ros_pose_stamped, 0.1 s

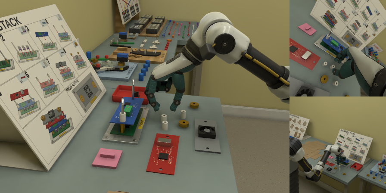R 556 -316 50, 0 0 -100, 99 -15 0, 26, tips 14 26 125, 24 67 126, 6 67 125, -10 40 66, -21 39 59. Base. Camera 613 376 372, -1 -92 -40, -100 -1 3
pose: {position: {x: 0.5556, y: -0.3160, z: 0.0500}, orientation: {x: 0.758, y: 0.652, z: 0.001, w: 0.001}}
gripper: {position: 0.0260}
thumb: {thumb_x: 0.0145, thumb_y: 0.0262, thumb_z: 0.1246}
index: {index_x: 0.0235, index_y: 0.0670, index_z: 0.1257}
middle: {middle_x: 0.0060, middle_y: 0.0675, middle_z: 0.1253}
ring: {ring_x: -0.0096, ring_y: 0.0402, ring_z: 0.0657}
little: {little_x: -0.0211, little_y: 0.0389, little_z: 0.0592}
base: {forward: 0.0000, left: 0.0000, turn_left: 0.000}

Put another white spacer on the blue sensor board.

pose: {position: {x: 0.5555, y: -0.3167, z: 0.0431}, orientation: {x: 0.758, y: 0.652, z: 0.001, w: 0.001}}
gripper: {position: 0.0264}
thumb: {thumb_x: 0.0144, thumb_y: 0.0263, thumb_z: 0.1246}
index: {index_x: 0.0233, index_y: 0.0677, index_z: 0.1258}
middle: {middle_x: 0.0060, middle_y: 0.0674, middle_z: 0.1253}
ring: {ring_x: -0.0096, ring_y: 0.0402, ring_z: 0.0649}
little: {little_x: -0.0208, little_y: 0.0390, little_z: 0.0585}
base: {forward: 0.0001, left: 0.0000, turn_left: 0.000}
